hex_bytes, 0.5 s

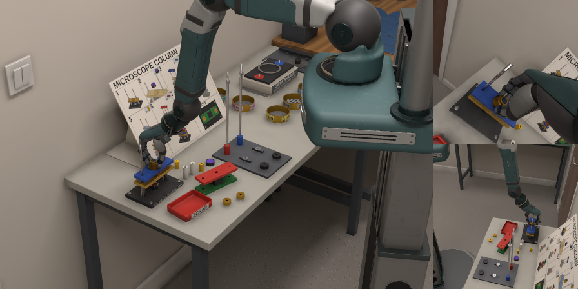R -180 1116 1706, 0 100 0, -82 0 57, 21, tips 15 28 124, 24 64 125, 6 64 125. Base. Camera 1220, 0 53 85, 100 0 0

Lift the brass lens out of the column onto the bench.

7FD94E511800800800F2C80980D7FA800800800800800800800800800
